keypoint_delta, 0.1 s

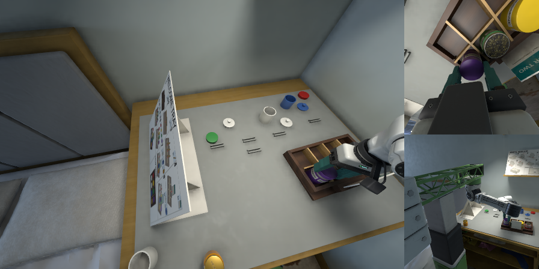R 417 440 134, 0 100 0, 93 0 -37, 54. Base. Head -12 58. Camera 541, 0 85 53, 100 0 0

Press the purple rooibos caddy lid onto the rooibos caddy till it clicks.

R500509499513501496487501506
